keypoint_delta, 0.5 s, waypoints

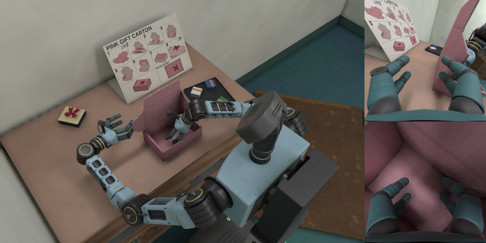R -24 1245 889, -48 87 10, 20 0 98, 62, tips 19 -39 131, 19 39 131, -19 39 131, -19 -39 131. L -223 1139 861, 60 13 79, 79 -20 -57, 60, tips 19 39 131, 19 -38 131, -19 -39 131, -19 38 131. Base. Camera 2072, 1 79 61, 100 -2 0

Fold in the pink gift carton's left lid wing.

R499511501500500494502500503t500500500i500501500m500500501r500500501 L545498501517506466541492480t500498500i500502500m500503500r500501500 B500500500
